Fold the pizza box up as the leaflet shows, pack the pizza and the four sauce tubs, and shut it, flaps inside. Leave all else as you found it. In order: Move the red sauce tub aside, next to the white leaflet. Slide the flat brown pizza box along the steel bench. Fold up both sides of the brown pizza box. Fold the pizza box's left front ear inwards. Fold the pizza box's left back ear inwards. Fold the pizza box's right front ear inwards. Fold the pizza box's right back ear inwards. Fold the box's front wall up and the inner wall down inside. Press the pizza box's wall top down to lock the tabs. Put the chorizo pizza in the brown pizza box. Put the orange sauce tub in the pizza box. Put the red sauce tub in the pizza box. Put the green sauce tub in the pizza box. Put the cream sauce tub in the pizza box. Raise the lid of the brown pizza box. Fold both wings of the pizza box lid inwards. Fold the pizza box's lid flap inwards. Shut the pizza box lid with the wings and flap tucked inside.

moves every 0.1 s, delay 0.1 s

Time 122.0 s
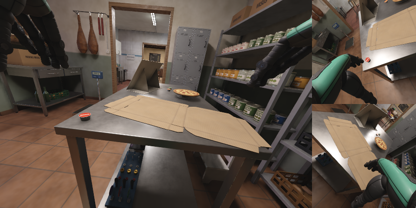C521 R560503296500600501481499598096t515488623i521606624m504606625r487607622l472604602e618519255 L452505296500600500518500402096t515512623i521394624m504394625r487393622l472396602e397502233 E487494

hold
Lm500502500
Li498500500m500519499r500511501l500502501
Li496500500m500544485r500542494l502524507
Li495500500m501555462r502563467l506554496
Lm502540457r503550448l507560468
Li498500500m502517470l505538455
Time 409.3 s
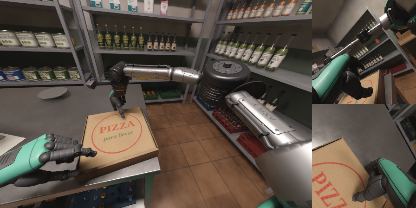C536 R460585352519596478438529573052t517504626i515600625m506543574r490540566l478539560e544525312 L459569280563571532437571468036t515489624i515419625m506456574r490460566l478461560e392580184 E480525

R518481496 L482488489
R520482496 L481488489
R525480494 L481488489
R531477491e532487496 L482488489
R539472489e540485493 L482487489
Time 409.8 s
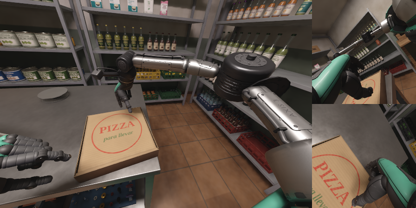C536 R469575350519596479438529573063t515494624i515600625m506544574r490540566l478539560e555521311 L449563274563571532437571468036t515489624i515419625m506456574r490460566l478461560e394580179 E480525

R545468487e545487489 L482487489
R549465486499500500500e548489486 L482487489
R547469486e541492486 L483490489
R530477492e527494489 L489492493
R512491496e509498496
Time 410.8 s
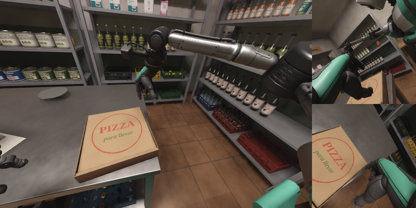C536 R494558342519596478438529573063t515494624i515600625m506544574r490540566l478539560e579514304 L439556268563571532437571468036t515489624i515419625m506456574r490460566l478461560e396581177 E480525

R501499500 L501500499
R501499500
hold
hold
hold
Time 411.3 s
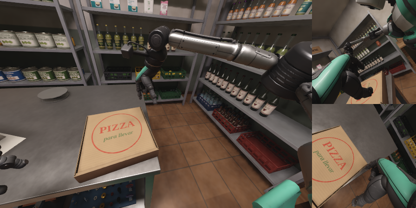C536 R494558342519596478438529573063t515494624i515600625m506544574r490540566l478539560e579514304 L439556268563571532437571468036t515489624i515419625m506456574r490460566l478461560e396581177 E480525

hold
hold
hold
hold
hold
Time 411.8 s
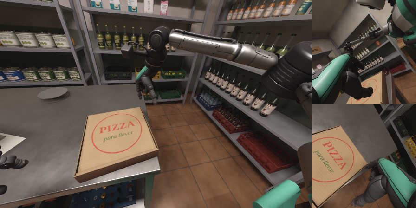C536 R494558342519596478438529573063t515494624i515600625m506544574r490540566l478539560e579514304 L439556268563571532437571468036t515489624i515419625m506456574r490460566l478461560e396581177 E480525

done
